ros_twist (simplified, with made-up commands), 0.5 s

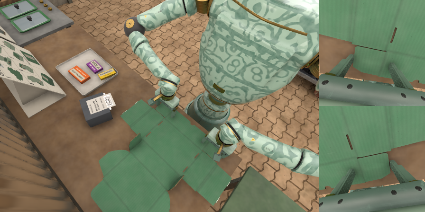R 333 -141 14, 0 4 -100, -1 -100 -4, 90. L 335 146 14, 0 -3 -100, -2 -100 3, 89. Base. Camera 712 98 773, -42 -31 -85, -68 73 7

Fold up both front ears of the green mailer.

right_twist: {linear: {x: 0.001, y: 0.003, z: 0.012}, angular: {x: -0.30, y: 0.00, z: 0.01}}
right_gripper: {position: 0.077}
left_twist: {linear: {x: 0.000, y: -0.002, z: 0.013}, angular: {x: 0.29, y: 0.00, z: 0.00}}
left_gripper: {position: 0.077}
cmd_vel: {linear: {x: 0.000, y: 0.000}, angular: {z: 0.000}}
